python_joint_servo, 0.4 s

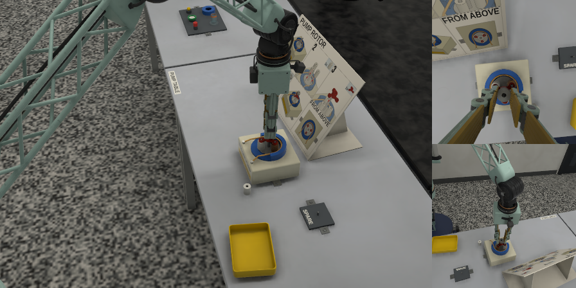R joints -33 55 77 0 48 -134, 817 505 147, 0 0 -100, -23 -97 0, 28. Torso joints 207. Camera 437 -581 1140, 14 72 -68, 97 -22 -3
arm.servo_j([-0.572, 0.962, 1.352, -0.003, 0.830, -2.338])
arm.gripper.move(0.028)
torso.move(0.207)

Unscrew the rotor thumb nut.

arm.servo_j([-0.572, 0.960, 1.349, -0.003, 0.835, -2.339])
arm.gripper.move(0.041)
